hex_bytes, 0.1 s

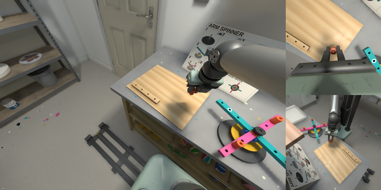R 228 367 319, 2 95 30, 100 1 -10, 20. Base. Camera 491, 0 78 62, 100 0 0

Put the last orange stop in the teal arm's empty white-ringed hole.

7A29157B87FC80482FE56800800800
